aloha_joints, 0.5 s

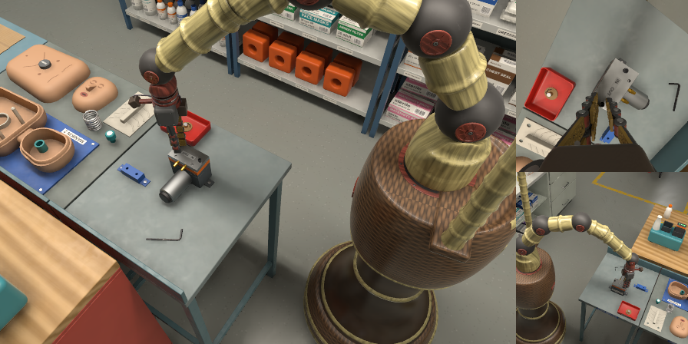R joints -10 34 29 69 0 46 165, 703 118 115, 0 0 -100, -42 91 0, 16. Torso joints 290. Base. Camera 198 716 1017, 23 -54 -81, -92 -39 -1
[-0.173, 0.596, 0.514, 1.210, -0.003, 0.811, 2.887, 0.12, 0.290, 0.000, 0.000, 0.000]

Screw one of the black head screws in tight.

[-0.168, 0.606, 0.508, 1.201, -0.001, 0.818, 1.918, 0.12, 0.290, 0.000, 0.000, 0.000]
